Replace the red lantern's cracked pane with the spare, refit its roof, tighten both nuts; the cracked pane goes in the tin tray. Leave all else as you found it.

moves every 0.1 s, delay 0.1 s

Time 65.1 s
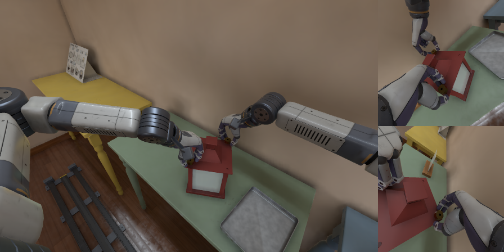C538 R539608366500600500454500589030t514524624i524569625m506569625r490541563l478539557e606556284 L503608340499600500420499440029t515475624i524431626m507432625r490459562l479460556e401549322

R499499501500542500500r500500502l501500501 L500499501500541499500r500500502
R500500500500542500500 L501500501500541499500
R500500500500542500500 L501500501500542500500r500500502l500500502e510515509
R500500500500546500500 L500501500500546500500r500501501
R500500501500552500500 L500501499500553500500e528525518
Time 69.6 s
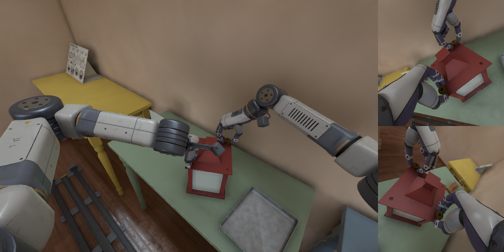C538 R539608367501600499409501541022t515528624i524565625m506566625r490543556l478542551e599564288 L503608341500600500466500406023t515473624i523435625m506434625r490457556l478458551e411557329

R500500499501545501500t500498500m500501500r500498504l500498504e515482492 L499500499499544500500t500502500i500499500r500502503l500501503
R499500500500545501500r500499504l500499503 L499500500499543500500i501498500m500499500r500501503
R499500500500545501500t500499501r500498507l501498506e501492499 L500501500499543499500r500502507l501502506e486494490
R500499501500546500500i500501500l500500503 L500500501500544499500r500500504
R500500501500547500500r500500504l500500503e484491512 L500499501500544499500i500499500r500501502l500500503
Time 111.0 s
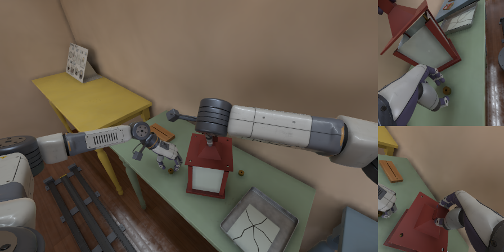C538 R520595352505599512524488596024t513533626i524573628m504571629r490540566l478539559e590548292 L481645361500600500400500501037t515479624i524427625m506427625r490459566l479460559e396576315

R500504500
R500505500
R500505500
R500505499
R500504499
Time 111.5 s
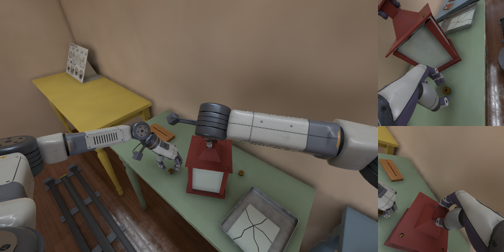C538 R520597352505599512524488596024t513533626i524573628m504571629r490540566l478539559e590550292 L481645361500600500400500501037t515479624i524427625m506427625r490459566l479460559e396576315

R500503499
R500501500
hold
R500499500
hold
R500500500t499506499i499491499m500491498
Rt499500500i500499500m500499500
R500500500500499500500t500498500i500502500m500502500
Rt501498499i499505499m500505499
R500500499500498500500t502490498i499507498m500509498
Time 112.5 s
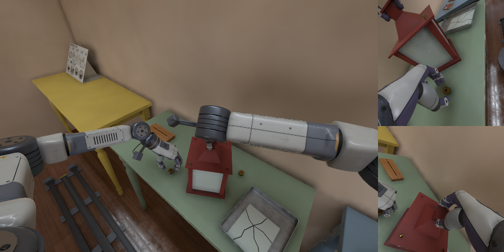C538 R520599353505599512524487596029t512529627i524574628m503572629r490540566l478539559e590551292 L481645361500600500400500501037t515479624i524427625m506427625r490459566l479460559e396576315

Rt502478497i499514497m501517497
R500494500t502482498i500507498m502511498
R500483500500502500500t501490499i501502499m502502498
R510478502500499500500i501496500m502495499
R527483505499493500500t500501500e527490486
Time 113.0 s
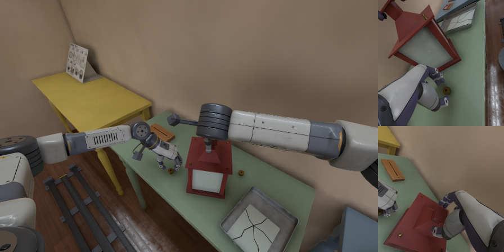C538 R520596352505599512523487596060t515511624i523585625m505586626r490540566l478539559e590550292 L481645361500600500400500501037t515479624i524427625m506427625r490459566l479460559e396576315

R544496508498488501500e541498478
R552506509497486501500i500499500e547505472
R552515508497485501500e543511471
R550519508497485501500
R547525508498485500500
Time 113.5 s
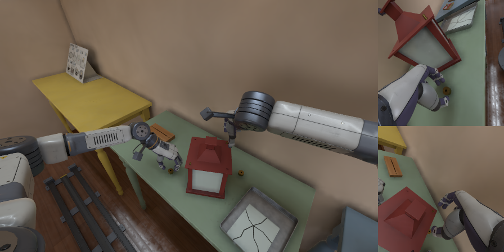C538 R539595356502600509505491599055t515512624i524582626m506582625r490540566l478539559e607549282 L480645361500600500400500501037t515479624i524427625m506427625r490459566l479460559e395576315

R542531508498485500500
R535540506498485500500
R526546505497485500500
R515551503497485500500e504521494
R506553502498485500500
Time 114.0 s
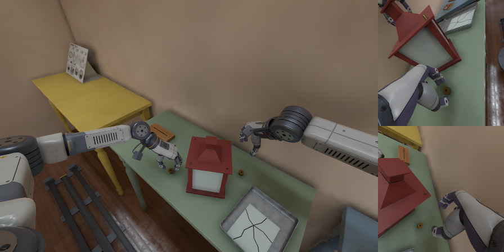C538 R558611359500600505479495598055t515512624i524582626m506582625r490540566l478539559e619559272 L481644361500600500400500501037t515479624i524427625m506427625r490459566l479460559e396576315

R501554501498485500500
R500554500498485499500
R501549500498487499500
R500540500499491500500e492517503
R499527500500495500500
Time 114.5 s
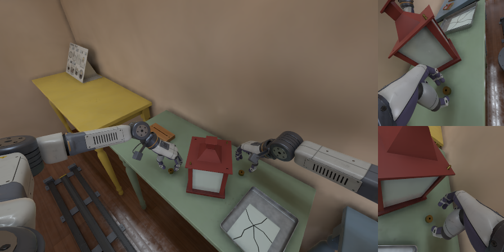C538 R560637360500600500455500589055t515512624i524582626m506582625r490540566l478539559e617571272 L481644361500600500400500501037t515479624i524427625m506427625r490459566l479460559e396576315

R500513500
hold
hold
hold
R500506500t500505500i500495500m500495500 L500506501
R500512499499500500500 L500512501
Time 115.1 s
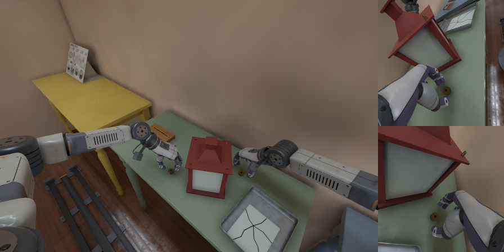C538 R560645360500600500451500587055t515512624i524582626m506582625r490540566l478539559e616575272 L481645361500600500400500501037t515479624i524427625m506427625r490459566l479460559e396576315

R500517499t500505500i500495500m500495500 L500517500
R500515500t500504500i500495500m500495500 L500516500
R500510500t500504500 L499510500
hold
Rt500503500i500497500m500498500 L500500500
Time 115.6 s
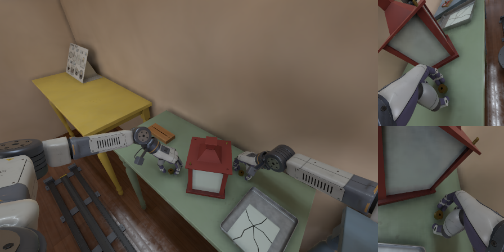C538 R560651359500600499451501587041t515518624i524574626m506574625r490540566l478539559e614578272 L480651361500600500400500501037t515479624i524427625m506427625r490459566l479460559e397579315

Rt501515497i499492498m500492498r500500498l501500499
Rt500504499i500497499m500497499r499500500l501500500
R501500500t500498500i500502500m500502500r500500501
Rt499499502i501497501m500497501l500500501 Lt500495500i500505500m500505500
Rt500507502i500491501m500491501 Lt500489500i500511500m500511500
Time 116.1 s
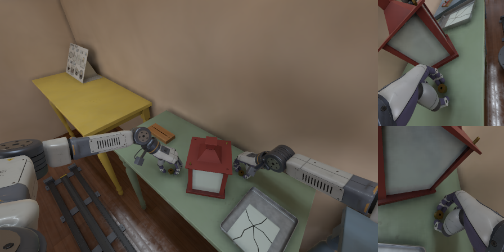C538 R560651359500600499451500587029t515526623i523569625m506570624r490540565l479539559e614578272 L480651362500600500400500501037t515479624i524427625m506427625r490459566l479460559e397579315

R500500500500499500500t500505500i500498500m500498500r500500499 L500500500500499500500t500489500i500511500m500511500
Rt500503500i500496500m500497500r500500499 Lt500497500i499501500m500501500
R500500500500498500500t500505498i499496499m500498499 L500500500500499500500t501490497i499504499m500504498r500500498l500500498
Rt501515496i499490498m500491498r500500498l500501498 L500500500500499500500t502481493i498508497m499508496r500500497
Rt503524492i498487496m499488496r500500497l501500497 Lt502477491i499512496m499511495l500500497
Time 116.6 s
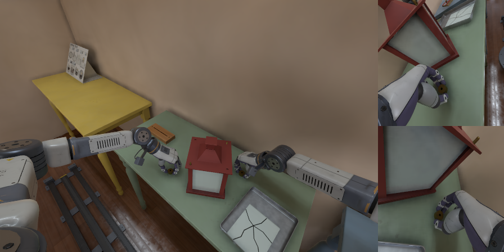C538 R560651359500600500450500587020t515529624i524564626m506564625r490540565l479539560e614578272 L480651362500600500400500500020t515470624i523435625m506435625r490459565l479460559e397579315

R500500500500499500500t503524491i498487495 L500500500500498500500t502479492r500500497
R500498500t503524491i498486495m499490495r500500497l501501497 L500498500i498513496m500511496r500500497l501499498
R500489500500499500500r500500497l501500498 L500490500t502480493l501499498
R500478500500498500500l500500498 L500481500500498500500r500500497l501499498
R500469500500492500500r500500497l500500498 L500476500500492499500l500500498
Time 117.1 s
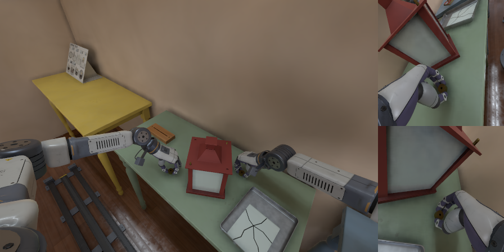C538 R560650359500600499448500586015t515532624i524563625m505561624r490540561l479540555e614577272 L481650361500600500400500498016t515467623i523436625m506437624r490459561l479460555e396578314

R499466499500485500500 L500476499500485499500t501486496i499509498m500507498r500499497l500500498
R499464500500480500500r500501497l500501498 L500476500500481500500m500506498l500500498
R500464500500479500500 L501476500500480500500r500499498l500499498
R500464500500479500500 L501477499500480500500i499508497r500499498
R500463500500480500500r499501499l500501498e497486507 L502477498500480500500
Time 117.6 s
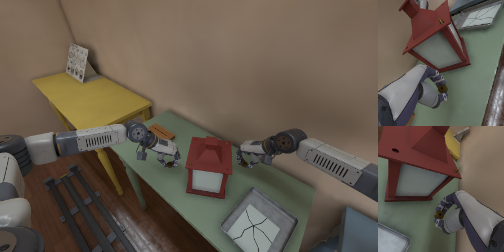C538 R560634359500600500429500571015t515532624i525562625m505562624r490541558l479540553e616572273 L481639362500600500403500474017t515469624i524436625m506437625r490459557l478459552e392573312

R498464500500480500500 L503478497500480500500t501484495i499509497m499507497r500499499
R497464501500480500500 L504477497500479500500t501483494m499508496r500499499
R494465502499479500500m501490496r500501499 L505478495500479500500t501480493i498510497m500509496
R491466504500480500500 L506479494500480500500t502478492i498512496m500510496
R486469505500480500500 L507480493499480500500
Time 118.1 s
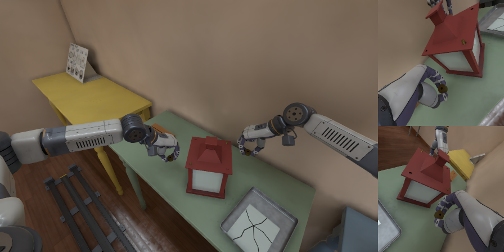C538 R559615360500600500409500542015t515532624i525562625m505562624r490542557l478541551e613566277 L482627360500600500418500443017t515468624i524436625m506437624r490457556l478459551e389569310

R482471507500480500500 L508479493499479500500t502477492i498513496m499511496e504497506
R477475508499479500500 L509480492500479500500e508497509
R473479510499480500500 L510481491500479500500
R470485511500480500500 L510483490500480500500
R470491511500481500500 L511484489500480500500
